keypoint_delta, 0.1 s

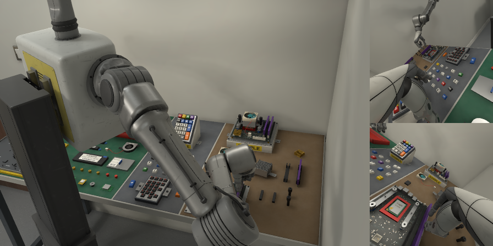R 133 801 917, -4 100 4, 35 -2 94, 6, tips 16 35 134, 17 66 135, 7 47 80, -11 44 71. L -215 747 1273, 0 100 0, -76 0 65, 104, tips 9 10 133, 25 -112 135, 7 -113 135, -11 -113 131. Base. Camera 880, -4 51 86, 100 7 0

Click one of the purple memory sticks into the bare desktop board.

R499507500498500495502500503t500500500i500500500m500500500r500500499 L500500500 B500500500
